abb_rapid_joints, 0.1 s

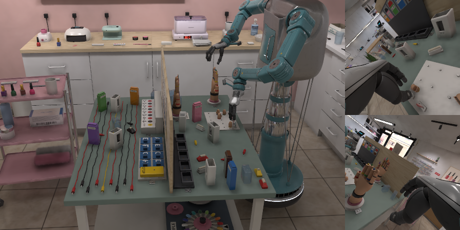R joints 50 75 -90 129 -24 -25 101, 385 -196 207, 28 36 -89, 84 36 41, 58, tips 15 10 124, 21 83 125, 4 83 125. L joints 44 47 -85 108 24 -101 139, 358 308 70, -2 1 -100, -34 -94 -1, 24, tips 15 -27 124, 22 -66 126, 3 -66 125. Torso joints 417. Base. Camera 765 1960 921, -5 -89 -45, -100 5 0
T_ROB_R: MoveAbsJ [49.5,75.2,-90.3,129.2,-23.6,-25.2,101.3], vmax, fine, tool0;
T_ROB_R: g_MoveTo 58.4;
T_ROB_R: Set_thumb [14.8,10.0,124.2];
T_ROB_R: Set_index [21.2,83.3,125.5];
T_ROB_R: Set_middle [3.6,83.5,125.2];
T_ROB_L: MoveAbsJ [44.5,47.1,-85.3,108.5,23.5,-100.9,138.5], vmax, fine, tool0;
T_ROB_L: g_MoveTo 24.1;
T_ROB_L: Set_thumb [15.4,-27.0,123.9];
T_ROB_L: Set_index [21.7,-65.9,125.5];
T_ROB_L: Set_middle [3.5,-66.2,124.8];
Set_torso [416.9];
Set_base [0.0,0.0,0.0];

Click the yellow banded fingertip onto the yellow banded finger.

T_ROB_R: g_MoveTo 58.5;
T_ROB_R: Set_thumb [14.8,10.1,124.2];
T_ROB_R: Set_index [21.2,83.1,125.5];
T_ROB_R: Set_middle [3.6,82.8,125.2];
T_ROB_L: MoveAbsJ [44.2,47.6,-85.8,106.9,23.6,-99.3,139.5], vmax, fine, tool0;
T_ROB_L: g_MoveTo 23.6;
T_ROB_L: Set_thumb [15.4,-26.9,123.9];
T_ROB_L: Set_index [21.6,-65.8,125.5];
T_ROB_L: Set_middle [3.5,-66.3,124.8];
